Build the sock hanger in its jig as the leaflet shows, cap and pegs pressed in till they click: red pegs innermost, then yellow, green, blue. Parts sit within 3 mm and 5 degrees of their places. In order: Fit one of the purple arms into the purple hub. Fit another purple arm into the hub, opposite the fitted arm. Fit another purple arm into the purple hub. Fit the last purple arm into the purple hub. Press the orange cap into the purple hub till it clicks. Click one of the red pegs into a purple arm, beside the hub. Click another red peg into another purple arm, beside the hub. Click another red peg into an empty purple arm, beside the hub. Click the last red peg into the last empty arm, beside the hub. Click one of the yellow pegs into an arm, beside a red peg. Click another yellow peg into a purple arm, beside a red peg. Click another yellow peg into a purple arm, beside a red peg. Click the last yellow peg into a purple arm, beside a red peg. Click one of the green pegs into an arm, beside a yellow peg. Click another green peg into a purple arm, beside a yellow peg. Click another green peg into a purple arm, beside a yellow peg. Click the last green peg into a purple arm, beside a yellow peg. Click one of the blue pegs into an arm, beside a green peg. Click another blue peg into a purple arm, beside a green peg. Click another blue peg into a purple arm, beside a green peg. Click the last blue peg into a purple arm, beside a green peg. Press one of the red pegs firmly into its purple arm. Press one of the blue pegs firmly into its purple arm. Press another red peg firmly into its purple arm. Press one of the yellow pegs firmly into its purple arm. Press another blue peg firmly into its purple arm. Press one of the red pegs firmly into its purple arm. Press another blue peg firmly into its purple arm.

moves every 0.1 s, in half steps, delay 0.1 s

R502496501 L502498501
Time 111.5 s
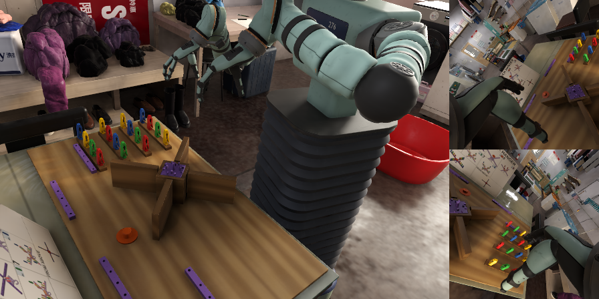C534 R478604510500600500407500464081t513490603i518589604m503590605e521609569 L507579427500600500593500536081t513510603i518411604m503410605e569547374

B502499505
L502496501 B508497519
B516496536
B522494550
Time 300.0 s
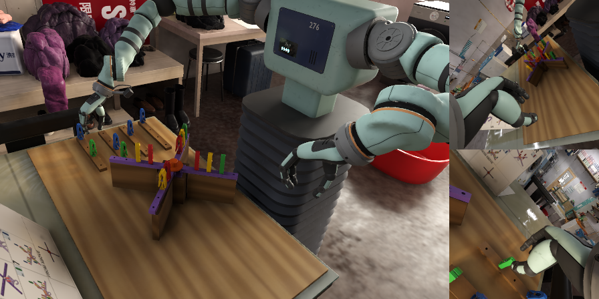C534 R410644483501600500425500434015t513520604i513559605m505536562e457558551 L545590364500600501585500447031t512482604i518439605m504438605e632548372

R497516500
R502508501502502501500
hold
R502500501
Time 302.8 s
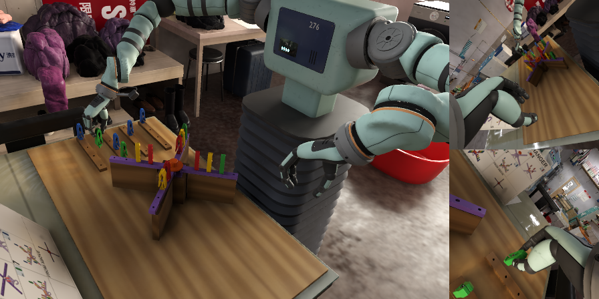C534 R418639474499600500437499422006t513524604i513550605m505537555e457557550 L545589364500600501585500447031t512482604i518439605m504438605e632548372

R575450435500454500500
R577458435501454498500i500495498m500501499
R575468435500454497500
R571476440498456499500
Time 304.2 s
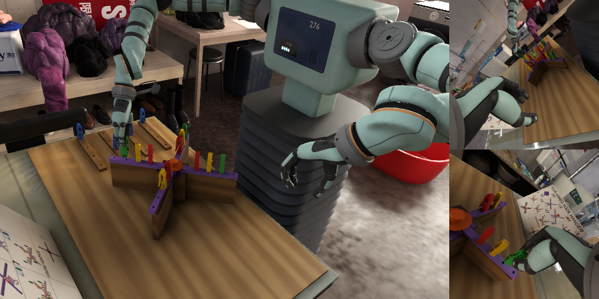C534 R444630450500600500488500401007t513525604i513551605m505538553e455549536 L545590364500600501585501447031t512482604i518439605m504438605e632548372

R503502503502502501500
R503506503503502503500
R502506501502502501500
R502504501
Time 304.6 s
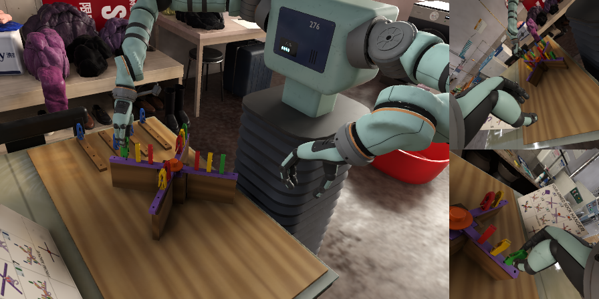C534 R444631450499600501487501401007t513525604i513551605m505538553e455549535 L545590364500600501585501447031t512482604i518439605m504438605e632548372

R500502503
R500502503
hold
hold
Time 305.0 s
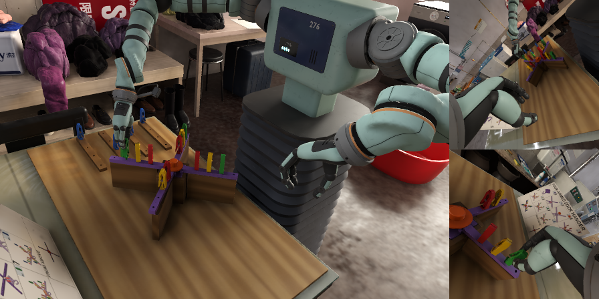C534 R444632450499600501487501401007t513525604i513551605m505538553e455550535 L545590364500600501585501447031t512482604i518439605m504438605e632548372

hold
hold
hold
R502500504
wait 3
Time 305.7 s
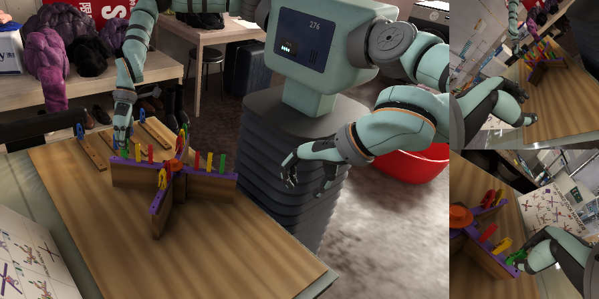C534 R444632450499600501487501401007t513525604i513551605m505538553e455550535 L545590364500600501585501447031t512482604i518439605m504438605e632548372

R500502503t501513496i502488496m500500501
R502506504498500499500t503522492i504480492
R502508504t503526489i505475488
R500510503m500500499
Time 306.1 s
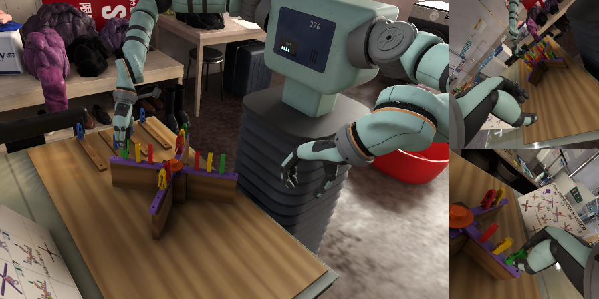C534 R444633450499600500487500401005t513526604i513550605m505538554e455551535 L545590364500600501585501447031t512482604i518439605m504438605e632548372

R500514503
R499516504
R499514504
R500512503
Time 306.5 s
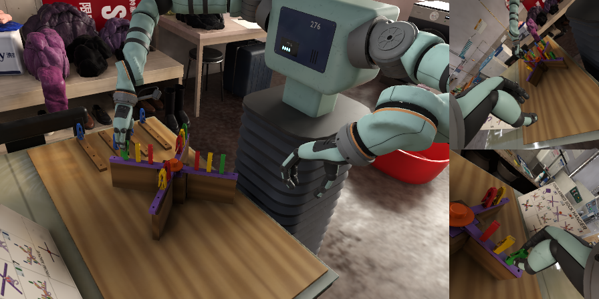C534 R444634450499600500487500401005t513527604i513550605m505538553e455552535 L545590364500600501585501447031t512482604i518439605m504438605e632548372

R502508504
hold
hold
R502504504t501513496i502487495
R502502504t501500500i500499500
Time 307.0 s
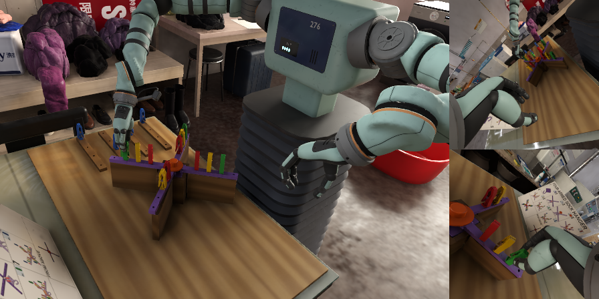C534 R444635450499600500487500401005t513527603i513550605m505538553e455552535 L545590364500600501585501447031t512482604i518439605m504438605e632548372

R502500504t500499500i500501500
R502494504t500499500i500501500
R502480504t500498500i500501500e498482499
R500466506500502500500t500498500i500502500
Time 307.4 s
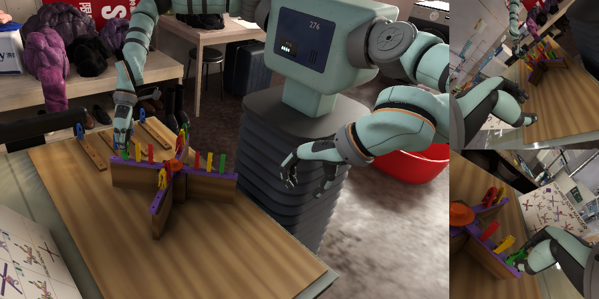C534 R444634450500600500487500401008t512525604i513553605m505538553e455552535 L545590364500600501585501447031t512482604i518439605m504438605e632548372

R496456517500510500500t500495500i500505500m500499503
R491454535500522500500t500496500m500498504
R484476558500536500500m500499506
R476500577498548499500t500499501m500500505
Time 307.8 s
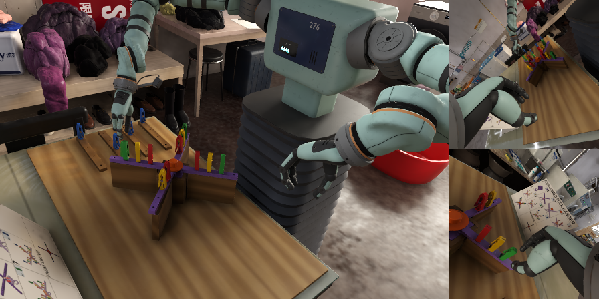C534 R442625456499600500474500403014t512520604i513558605m505536556e455545540 L545590364500600501585501447031t512482604i518439605m504438605e632548372

R472520584498554499500m500501505
R473538583500554500500m500500502
R476554577500552500500m500500502
R479564567500546500500
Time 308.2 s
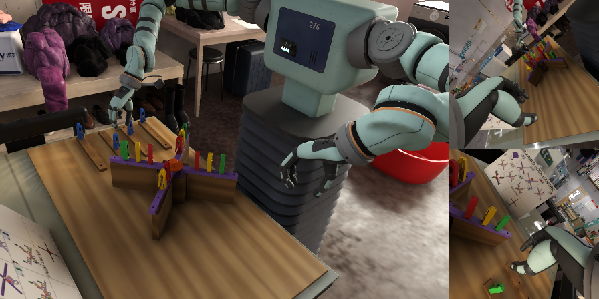C534 R436632474500600500438500421015t512520605i513558605m505536561e457550555 L545589364500600501585501447031t512482604i518439605m504438605e632548372

R485568551500534500500
R491564535500522500500
R497546519500512500500
R499528507
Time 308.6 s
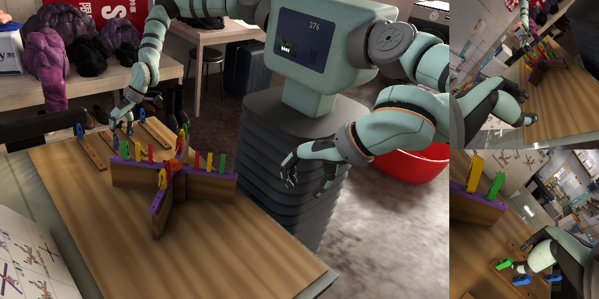C534 R433646484500600500422500437015t512520605i513558605m505536562e460560560 L545590364500600501585501447031t512482604i518439605m504438605e632548372

R502514501
R502504501
R502500501
R502500501
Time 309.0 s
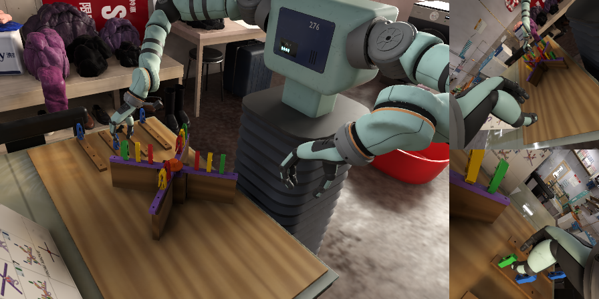C534 R433650484500600500421500438015t512520605i513558605m505536562e460563559 L545590364500600501585501447031t512482604i518439605m504438605e632548372

hold
hold
hold
R502506501
R502514501
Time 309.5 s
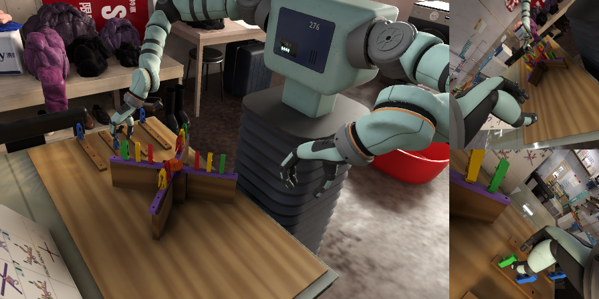C534 R433650484500600500421500438015t512520605i513558605m505536562e460564559 L545590364500600501585501447031t512482604i518439605m504438605e632548372

R502520501
R502524501t501504500i500497500e501514490
R500520503t501506500i500495500
R502512501t500506500i500495500
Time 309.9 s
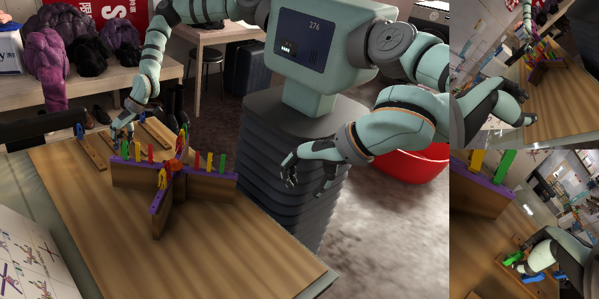C534 R433655484500600500421500438012t513522605i513557605m505536562e461567558 L545590364500600501585501447031t512482604i518439605m504438605e632548372

R502506501t500506500i500495500
R500502503t500505500i500495500
Rt500502499i500498499
Rt500506498i501494498m500500499
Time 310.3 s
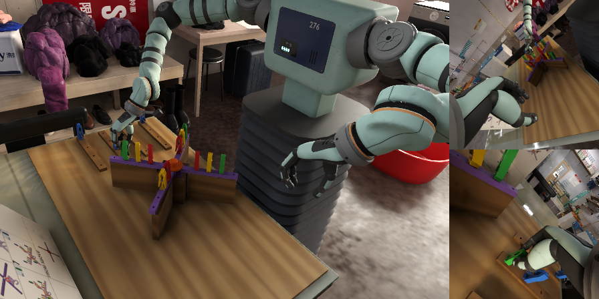C534 R433657484500600500421500438006t513526605i513553606m505536562e461568557 L545590364500600501585501447031t512482604i518439605m504438605e632548372

Rt501510496i502490496m500500497
Rt501511497i502490497
R502496501m500500497
R502486501t501509498i501492498m500500497
R502474501
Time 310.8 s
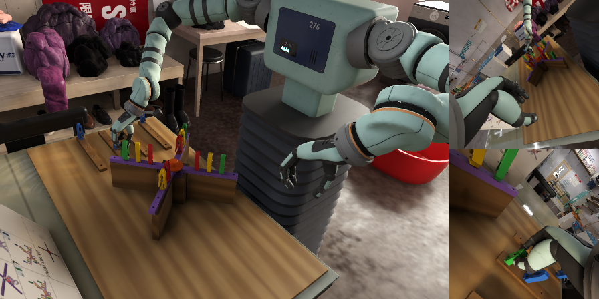C534 R433657484500600500421500438005t513527604i514552605m506536559e461568557 L545590364500600501585501447031t512482604i518439605m504438605e632548372

R504452498500502500500t501508498m500500497
R507432492500504500500t501507498i501492498
R510414482500506500500m500500497
R518406473500510500500i501493498e489450491
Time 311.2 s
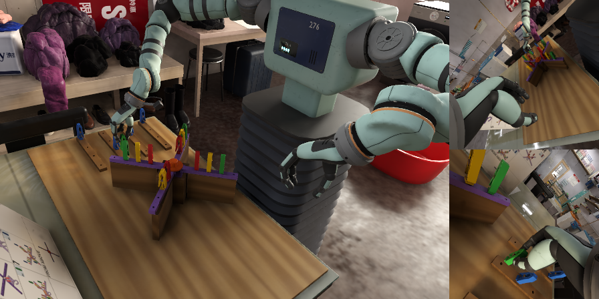C534 R433647483500600500420500439005t513527605i513553605m506537556e460562559 L545590364500600501585500447031t512482604i518439605m504438605e632548372

R527408460500514500500t500507498m500501498
R533414447501516498500
R536422436501520498500
R539430431500524500500
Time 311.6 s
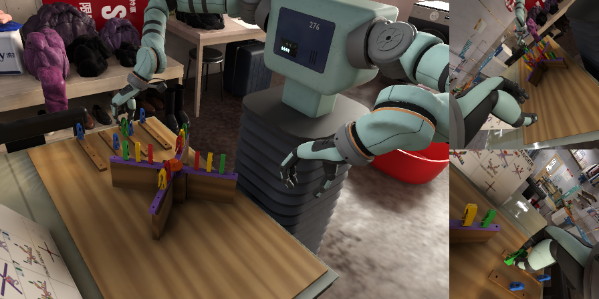C534 R439628474500600500415500448005t513527605i513552605m506537553e458553555 L545590364500600501585500447031t512482604i518439605m504438605e632548372

R544440424500526500500m500500501
R548448420502526501500e491486394
R551456417502528501500e499484385
R550466414500528500500e510488379
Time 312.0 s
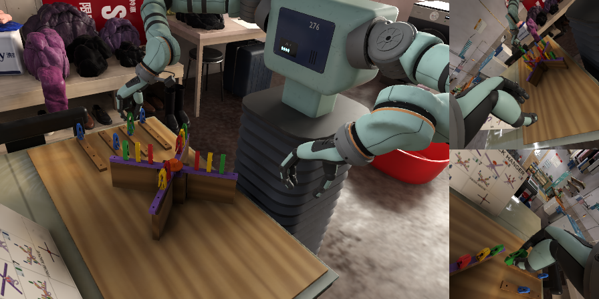C534 R448615457500600500406500465005t513527605i513553605m506537554e455550537 L545590364500600501585500447031t512482604i518439605m504438605e632548372

R552476413500528500500
R552486413500530500500
R552496413500530500500
R550510414500530500500
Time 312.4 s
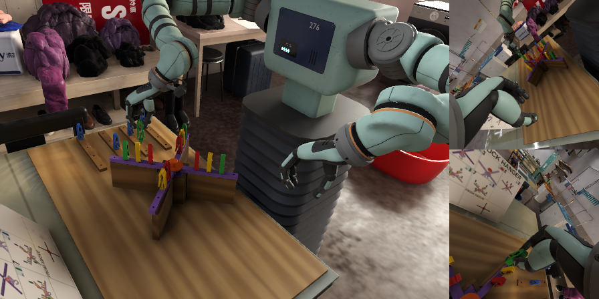C534 R459609437500600500401500487005t513527605i513553605m506537554e459548509 L545590364500600501585500447031t512482604i518439605m504438605e632548372

R549528418499528502500
R546544426499524502500
R534560445499518502500
R523568464497512500500
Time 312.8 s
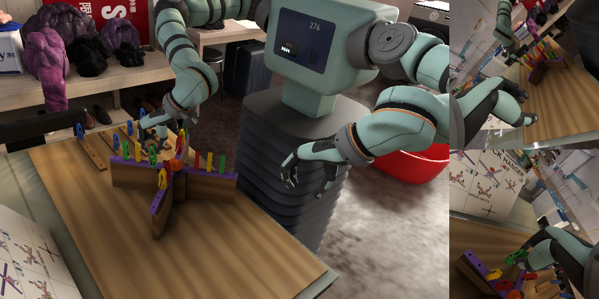C534 R470616418500600502400500509005t513527605i513553605m506537554e474552485 L545590364500600501585500447031t512482604i518439605m504438605e632548372

R510556482497506500500t502506498
R503536497
R500520503
R500508503497500500500
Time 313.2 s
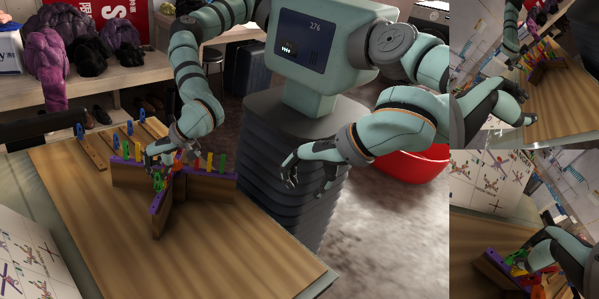C534 R473628412500600501401500516006t513527604i513552605m506537554e483561478 L545590364500600501585501447031t512482604i518439605m504438605e632548372

hold
hold
R500498503
hold
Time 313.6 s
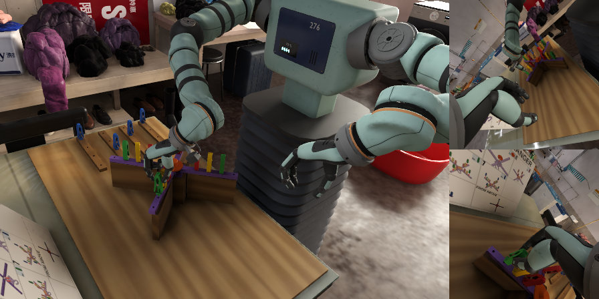C534 R473630412500600500401500516006t514527604i513552605m506537554e483562478 L545590364500600501585501447031t512482604i518439605m504438605e632548372

hold
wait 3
R500496506
hold
hold
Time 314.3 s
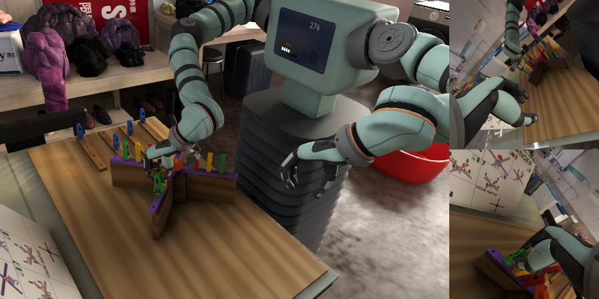C534 R473630412500600500401500516006t514527604i513552605m506537554e483562478 L545590364500600501585501447031t512482604i518439605m504438605e632548372

hold
R500500506503498503500
R499504507505498504500
R500504506
R500504503
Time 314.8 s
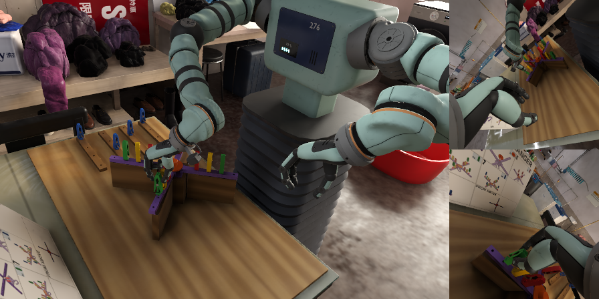C534 R473630413498600502401498515006t514527604i513552605m506537554e483562478 L545590364500600501585501447031t512482604i518439605m504438605e632548372

R500504503
Rt499507498
hold
R500498503
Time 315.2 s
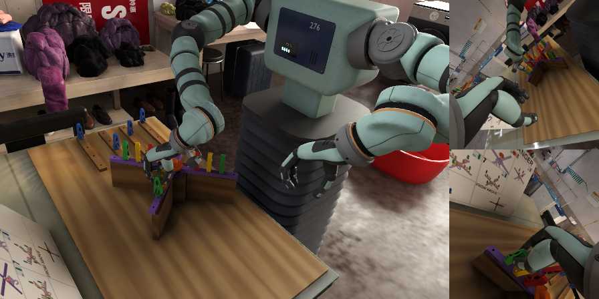C534 R473632413498600503401498515006t514527604i513552605m506537554e484563478 L545590364500600501585501447031t512482604i518439605m504438605e632548372

hold
R502498504
hold
hold
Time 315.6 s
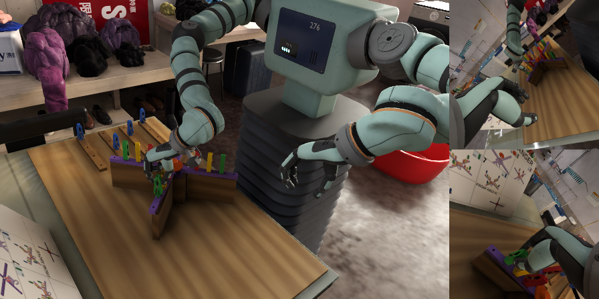C534 R473632413498600502401498515005t512527604i513552605m506537554e484563478 L545590364500600501585501447031t512482604i518439605m504438605e632548372

R500498503502500501500t502509498i501491497
R500502500503504503500t503517494i503483493m500500501
R503504500504510501500t504526489i505474488
R502508501t503527488i504475488m500500499
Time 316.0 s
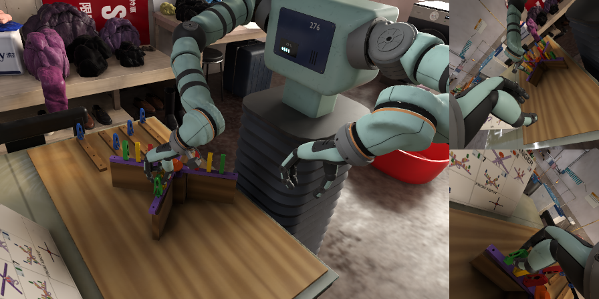C534 R473632413497600504401497516005t513527604i514552605m506537554e485564477 L545590364500600501585501447031t512482604i518439605m504438605e632548372

R500510503
R500512506i505475488
R499514504
R500514503
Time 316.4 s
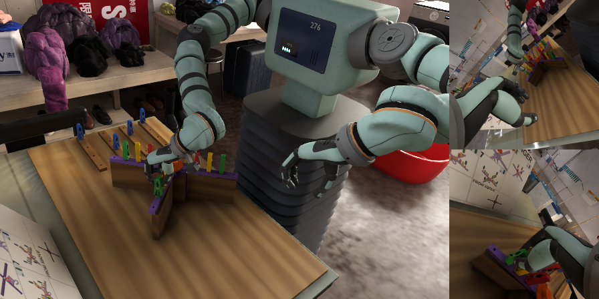C534 R473633412497600505402496519004t513528604i513551605m506537553e487565476 L545590364500600501585501447031t512482604i518439605m504438605e632548372

hold
hold
hold
R505502504500498500500
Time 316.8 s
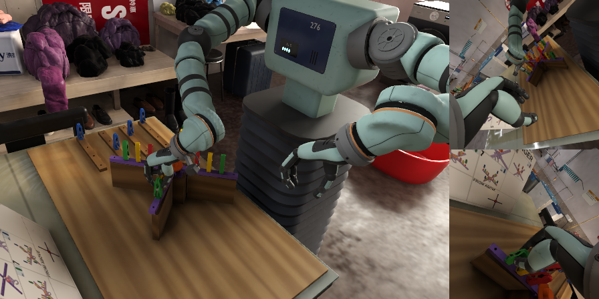C534 R473634412497600505402496519004t512528604i513551605m506537553e488566475 L545590364500600501585501447031t512482604i518439605m504438605e632548372

R507498504500494500500
R509498502500492500500
R509496502500492500500t503520492i504480492
R507496504t501507498i501493498
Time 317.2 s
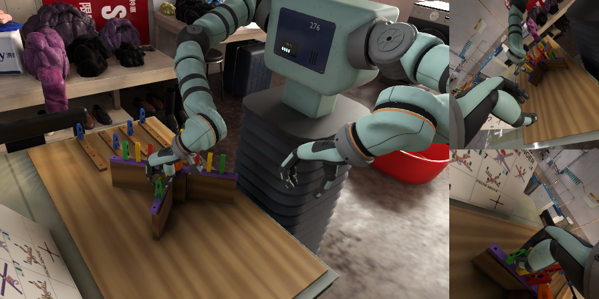C534 R474634412497600505401496515004t512528604i513551605m506537553e487565476 L545590364500600501585501447031t512482604i518439605m504438605e632548372

Rt500499500i500501500
Rt500499500i500501500
Rt500498500i500501500
Rt500498500i500501500
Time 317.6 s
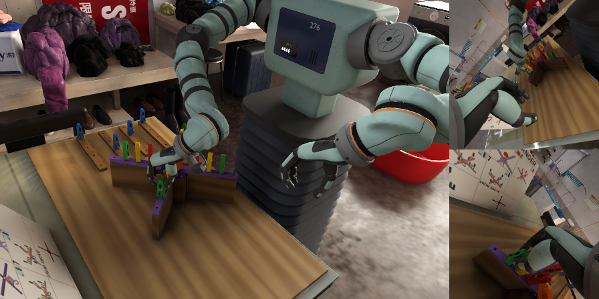C534 R475634412496600505401496513007t512526604i513554605m506537553e487565476 L545590364500600501585501447031t512482604i518439605m504438605e632548372

Rt500494500i500505500m500500501
Ri500505500m500499504
Rm500500505
Ri500501500m500500505
Rm500500505
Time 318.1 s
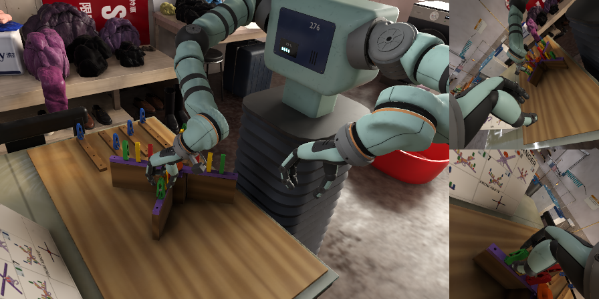C534 R475634412497600505401496513015t512520604i513559605m506537557e487565476 L545590364500600501585501447031t512482604i518439605m504438605e632548372

hold
R500492503
R500480503
R500466506
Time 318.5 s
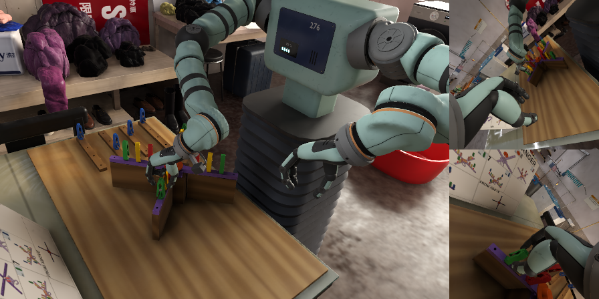C534 R475634412497600505401496513015t512520604i513559605m506537561e487565476 L545590364500600501585501447031t512482604i518439605m504438605e632548372

R494456522498496499500m499500501
R485452542500492497500
R471458567500486500500
R463472589500482500500
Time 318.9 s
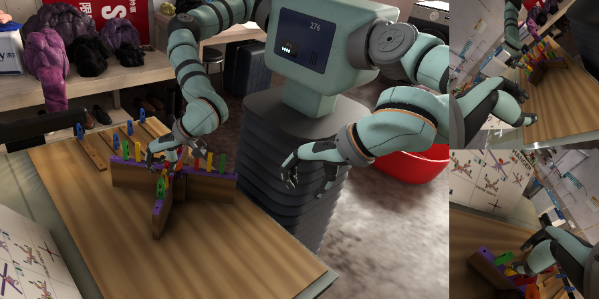C534 R474625416497600505401497510015t512520604i513559605m505537562e479559481 L545590364500600501585501447031t512482604i518439605m504438605e632548372

R459484599500480497500
R461494601500480497500
R461500601501480498500
R459504599501480498500
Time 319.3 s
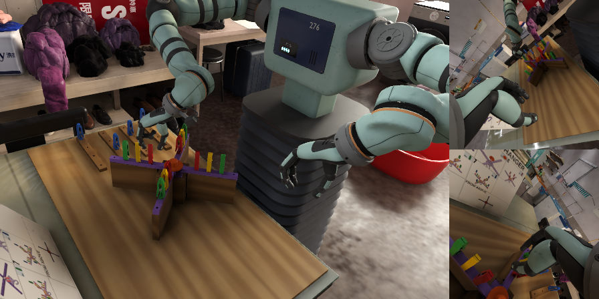C534 R465621436497600502400497495015t512520604i513559605m505537562e463554502 L545590364500600501585501447031t512482604i518439605m504438605e632548372

R460508598501482498500
R462510599501482498500
R459512599500480500500
R459514599498480499500
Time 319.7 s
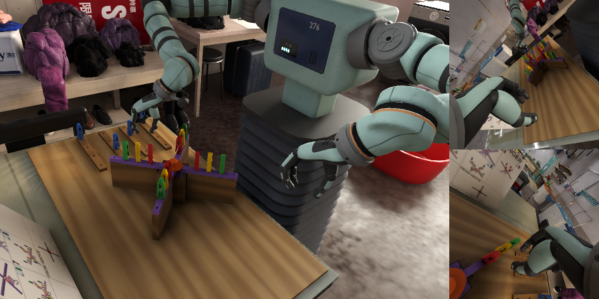C534 R456623458497600502402498480015t512520604i513559605m505537562e455553527 L545590364500600501585501447031t512482604i518439605m504438605e632548372

R460516598500480497500e508486613
R462520596500480497500e516478604
R463522595498480499500e523476596
R463524595500482500500
